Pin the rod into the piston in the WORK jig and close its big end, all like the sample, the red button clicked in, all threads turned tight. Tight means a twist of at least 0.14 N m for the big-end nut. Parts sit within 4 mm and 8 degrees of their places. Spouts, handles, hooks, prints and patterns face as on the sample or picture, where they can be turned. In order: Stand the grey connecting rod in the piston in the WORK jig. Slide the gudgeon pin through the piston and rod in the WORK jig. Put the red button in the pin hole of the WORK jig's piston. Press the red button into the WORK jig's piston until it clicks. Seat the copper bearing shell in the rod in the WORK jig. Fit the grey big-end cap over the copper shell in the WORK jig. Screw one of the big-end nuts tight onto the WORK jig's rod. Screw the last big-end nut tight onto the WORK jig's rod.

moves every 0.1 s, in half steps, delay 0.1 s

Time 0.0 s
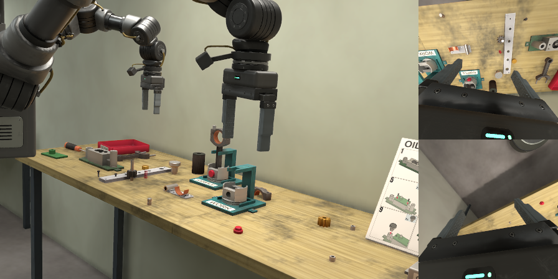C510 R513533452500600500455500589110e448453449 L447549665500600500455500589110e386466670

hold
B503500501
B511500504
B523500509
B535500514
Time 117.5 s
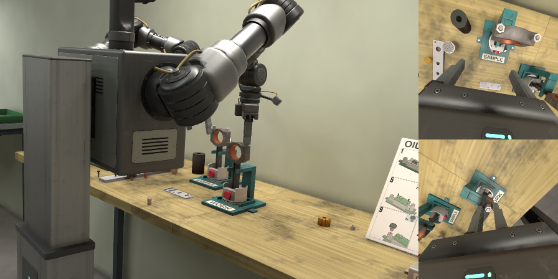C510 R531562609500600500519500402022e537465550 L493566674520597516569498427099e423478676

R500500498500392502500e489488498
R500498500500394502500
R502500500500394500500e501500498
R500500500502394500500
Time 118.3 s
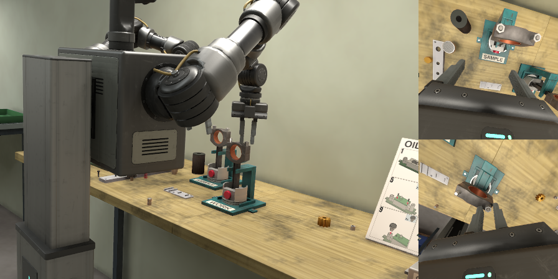C510 R531562609500600500599500514022e535463550 L493566674520597516569498427099e423478676

R500500500500400500500
R500498500500434500500
R500500498500472500500
hold
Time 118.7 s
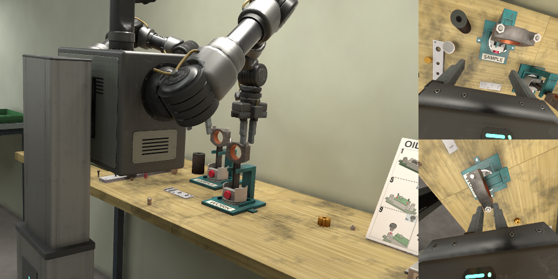C510 R531562609500600500581500558022e534462550 L493566674520597516569498427099e423478676

R500500500500500500487
hold
hold
hold
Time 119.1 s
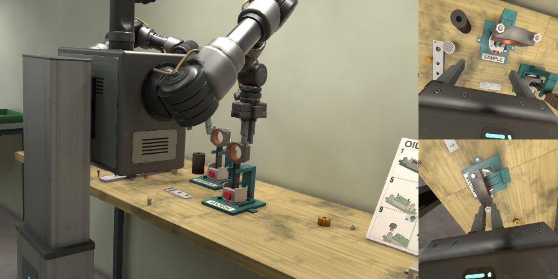C510 R531562609500600500581500559012e534462550 L493566674520597516569498427099e423478676

hold
hold
R500500500500544500500
R500500500500590500500
R500500500500612500500
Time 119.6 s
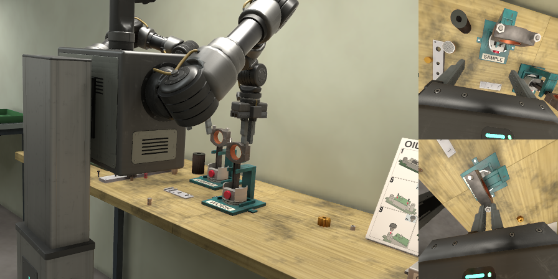C510 R531562609500600500595500532012e536464550 L493566674520597516569498427099e423478676

R500500500500612500500
R500500498500612500500
R500500498500612500500
R500500500500612500500
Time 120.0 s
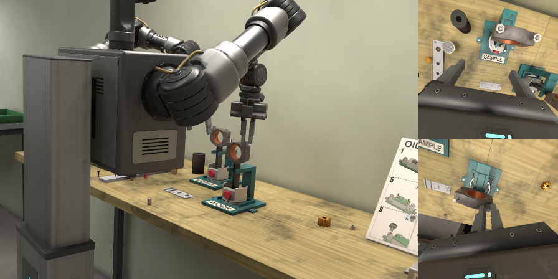C510 R531562609500600500589500455012e541469550 L493566674520597516569498427099e423478676

R500500500500614500500e516520500
R500500500500614500500
R500500498500612500500
R500500500500612500500
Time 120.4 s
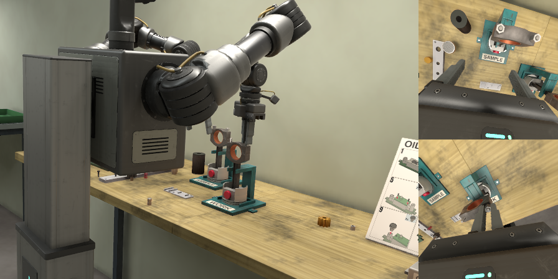C510 R531562609500600500530500404012e545474550 L493566674520597516569498427099e423478676

R502500500500612500500e510516500
R500500500500612500500e502504500
R500500498500612500500e500500500
R498500499500614500500e498498500
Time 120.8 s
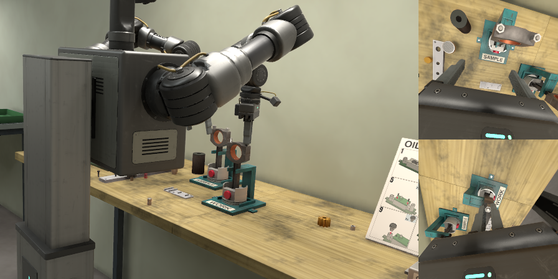C510 R531562609500600500453500412012e546476551 L493566674520597516569498427099e423478676

R500498500500612500500e500500500
R500498500500612500500e498498500
R500500500500606500500
R500500500500570500500
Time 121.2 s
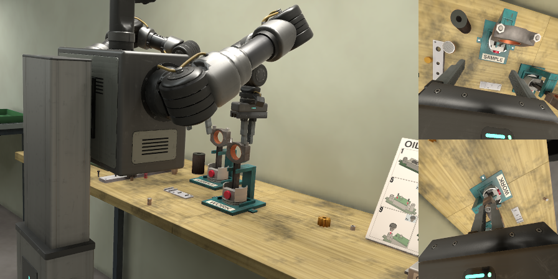C510 R531562608500600500405500470013e546476551 L493566674520597516569498427099e423478676

R502500501500530500500
hold
hold
R502500500502466500500
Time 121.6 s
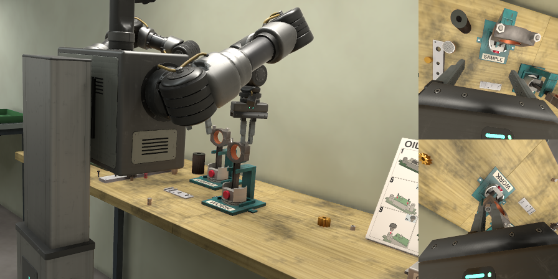C510 R531562609500600499402500482013e547477551 L493566674520597516569498427099e423478676

R502500500502438500500e491480496
R502500500500448500500
R502500500500478498500
hold
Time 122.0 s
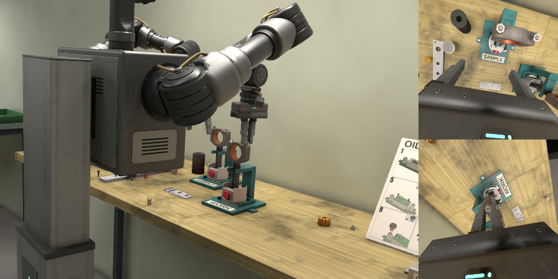C510 R531562609500600500411500454012e545475550 L493566674520597516569498427099e423478676

hold
R500500500500500500512
hold
hold
hold
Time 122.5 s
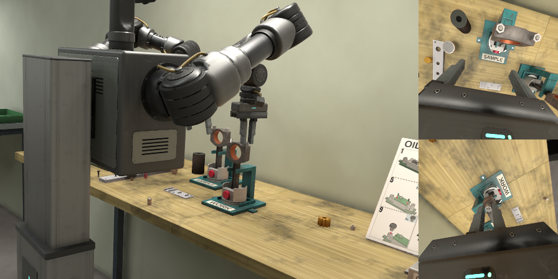C510 R531562609500600500411500454024e545475551 L493566674520597516569498427099e423478676

hold
hold
hold
hold
R503488497
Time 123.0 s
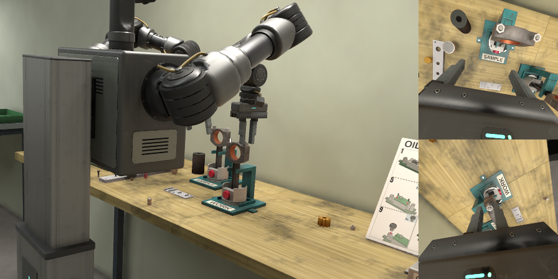C510 R531562609500600500411500454024e545475551 L493566674520597516569498427099e423478676

R507476494500498500510
R525472484500496500500
R545480471500494500500
R570500457500494500500
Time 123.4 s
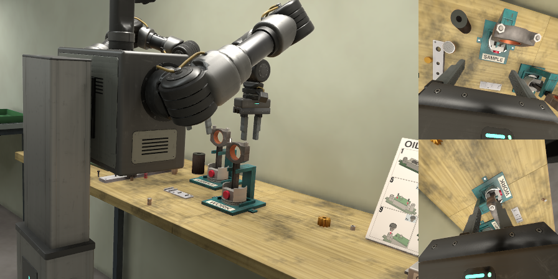C510 R536558606500600500412500452034e547472546 L493566674520597516569498427099e423478676

R586522447500492500500
R595534443500490500500
R595536443500490500500e547516446
R596534445500490500500e539516450
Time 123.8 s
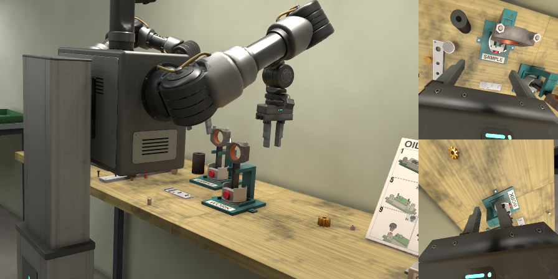C510 R555563595500600500416500446034e557475535 L493566674520597516569498427099e423478676

R598534446500490500500e536518452
R599536450500490500500
R600540452500490500500
R599548458500490498500
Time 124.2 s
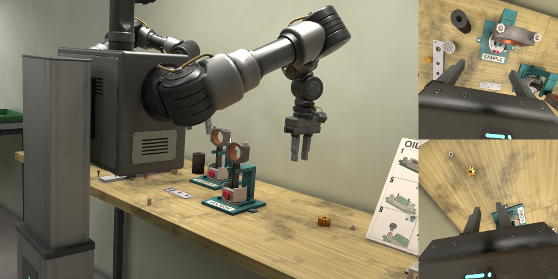C510 R575571585499600500420499440034e565479527 L493566674520597516569498427099e423478676

R598556461500492498500e532556480
R593562468500492498500e533572484
R588570471500492500500e527576494
R582578474502490500500e521578503
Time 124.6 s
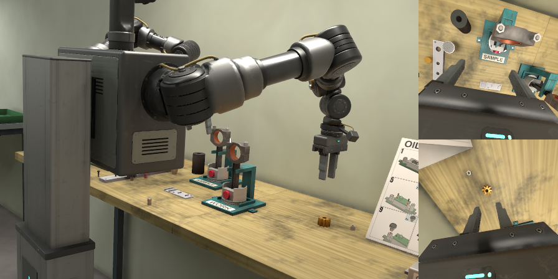C510 R594584578500600500424499435034e571492524 L493566674520597516569498427099e423478676

R577584478500490498500e513580511
R568586482500492498500e508584517
R555584489500492498500e500580527
R537568493501494498500e498566519
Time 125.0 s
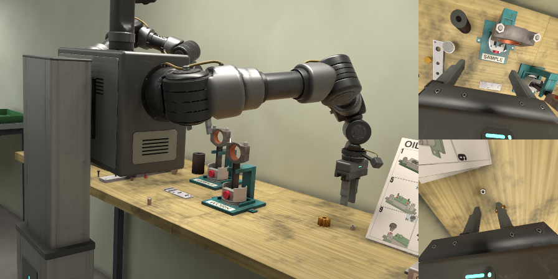C510 R609601573500600499428499431034e572509528 L493566674520597516569498427099e423478676

R522546499501496498500e495550514
R508522500
hold
R500496502500500500500
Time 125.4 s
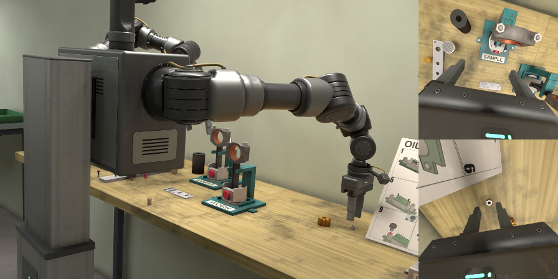C510 R611607573500600500429500429034e572516529 L493566674520597516569498427099e423478676

hold
hold
R500500498500504500500
R500500498500510500500
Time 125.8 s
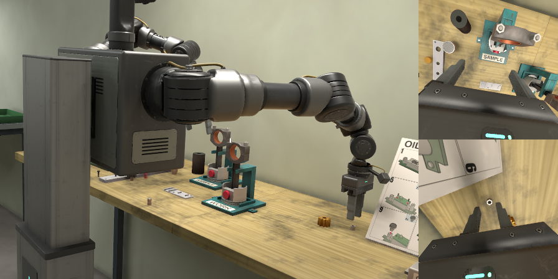C510 R612607573500600500429500430034e572516530 L493566674520597516569498427099e423478676

R501500496500518500500
R501504494500522500500
R501512494500522500500
R499522496500518500500
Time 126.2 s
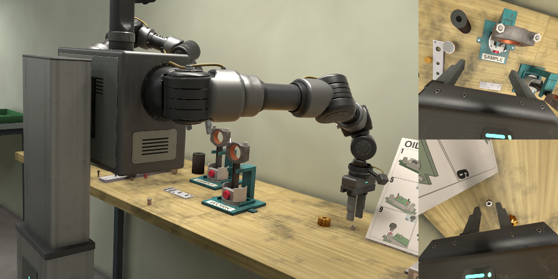C510 R612608572500600500420500440034e572517529 L493566674520597516569498427099e423478676

R500528498500512500500
R500530498500506500500
R500524500
R500516500
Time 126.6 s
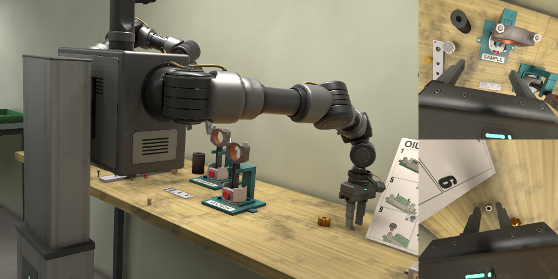C510 R612614572500600500416500445034e572522530 L493566674520597516569498427099e423478676

hold
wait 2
R500500498500500500466
hold
hold
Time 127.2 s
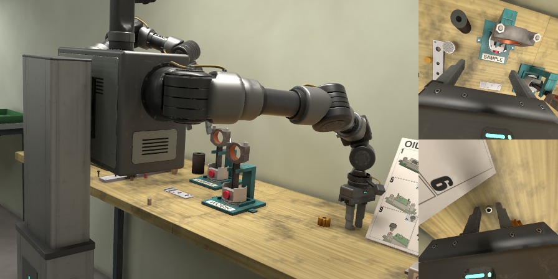C510 R612615572500600500416500445034e571522530 L493566674520597516569498427099e423478676

hold
hold
hold
hold
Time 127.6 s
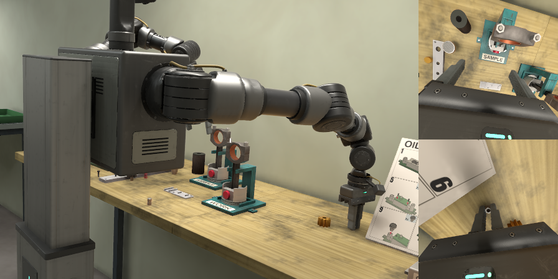C510 R612615571500600500416500445012e571522530 L493566674520597516569498427099e423478676

hold
R500490500 L495508495
R498478500 L487520489
R495454503500494500500 L475538481
R485434508500486500500 L465552473
R469416516500476500500 L455566467
